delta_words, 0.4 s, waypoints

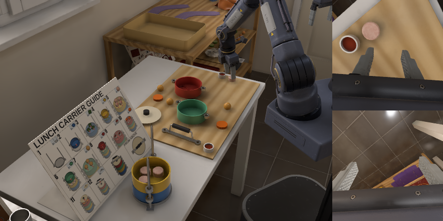R 712 640 1625, 0 100 0, -88 0 -48, 110. L 292 845 1492, 18 98 6, 35 -1 -94, 49. Base. Camera 918, -1 58 82, 100 1 0

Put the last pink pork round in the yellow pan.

R right 0 L right 24 down 15 away 48 tipaway 1 cw 1 B500500500
